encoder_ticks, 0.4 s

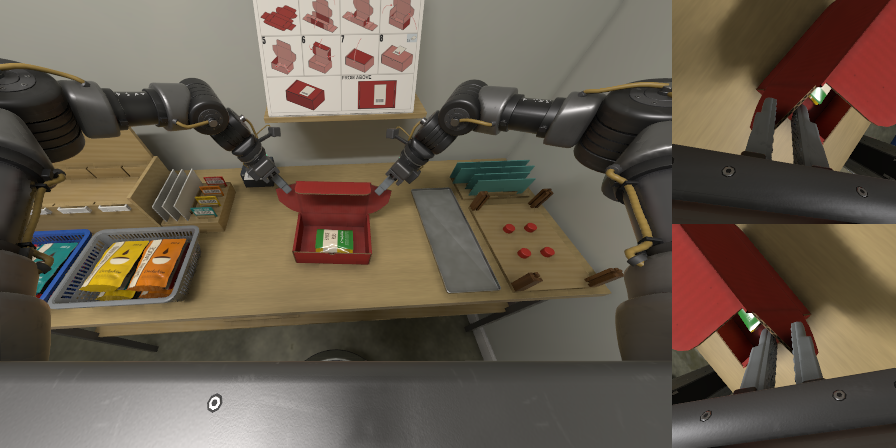R joints 96 29 -107 84 -51 21 -86, 602 -136 1053, 1 47 -88, 84 -49 -25, 16. L joints 100 28 -117 82 -44 28 -86, 609 152 1054, -1 -48 -88, -85 -45 25, 17. Torso joints 847. Base. Head 0 54. Camera 124 0 1533, 59 0 -81, 0 -100 0
3139,2382,829,3008,1466,2286,1074,16,3190,2371,715,2984,1549,2362,1068,17,847,0,0,2048,2048,2663

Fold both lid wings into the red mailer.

3111,2405,879,3052,1447,2251,1372,16,3157,2400,786,3024,1507,2323,1347,14,846,0,0,2048,2047,2663
